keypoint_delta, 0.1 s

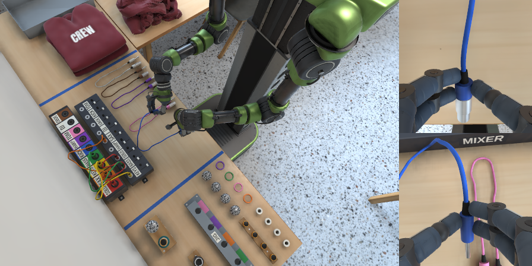R -109 1134 531, -36 89 -28, -64 -2 77, 7, tips 0 -11 144, 12 11 146, -12 13 146. L 21 1192 463, -1 100 -6, -51 5 86, 10, tips 0 13 144, 12 -12 146, -12 -15 147. Base. Camera 2020, 9 93 35, 100 -9 0

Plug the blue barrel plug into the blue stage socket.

R496490493477484486485484476t500517492i500485493m500483492 L497475485467494465457494482t500481491i500517492m500519492 B500500500
